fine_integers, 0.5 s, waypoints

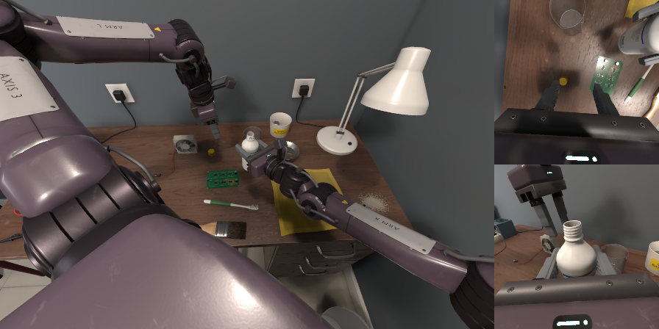R 443 357 893, 19 97 -13, 98 -20 0, 51. L 423 481 900, 17 -5 -98, -56 -83 -5, 56. Camera 111 55 1344, 47 42 -78, 67 -74 0
44309,35701,89306,-14618,-11979,-12762,5133,42344,48126,90030,-29903,9165,-2779,5559

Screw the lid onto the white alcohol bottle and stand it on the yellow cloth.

44288,35722,89320,-14607,-11981,-12767,4651,42285,53081,80457,-29164,11585,-356,5559
